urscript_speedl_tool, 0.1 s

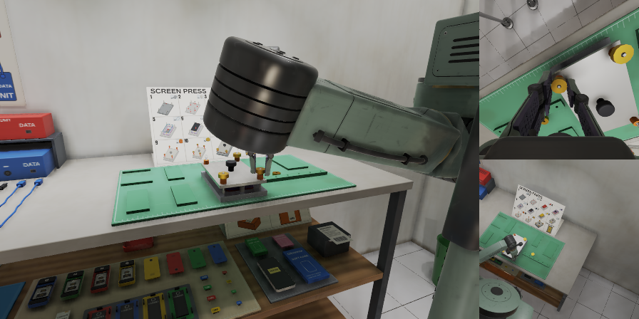R 55 200 629, 1 100 0, -99 0 15, 23. Base. Camera 284, 0 28 96, 100 -1 0

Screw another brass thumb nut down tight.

speedl(in_tool([0.000, 0.000, 0.000, 0.01, 0.01, 1.94]), a=5)
rq_move(229)
set_base([0.000, 0.000, 0.00])
